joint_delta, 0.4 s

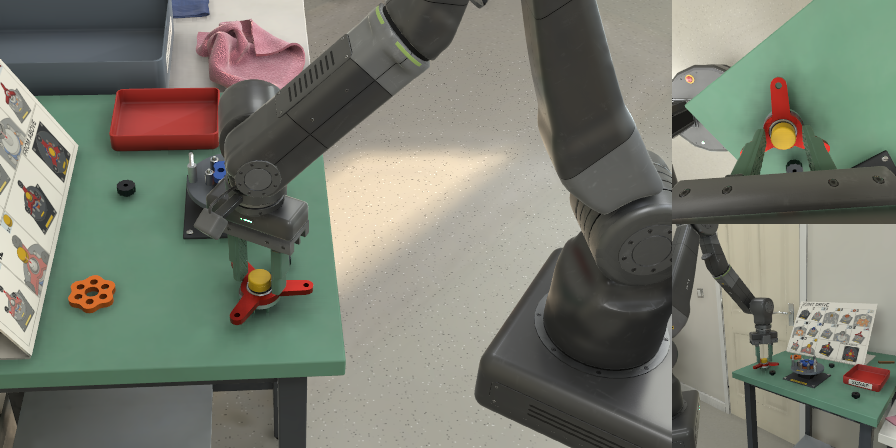R joints -37 34 100 0 46 -58, 434 203 887, 0 -1 -100, 100 10 0, 42. Torso joints 432. Base. Camera -81 912 1705, 38 -66 -64, -85 -52 3

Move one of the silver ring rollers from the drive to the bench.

R511444476499576587478
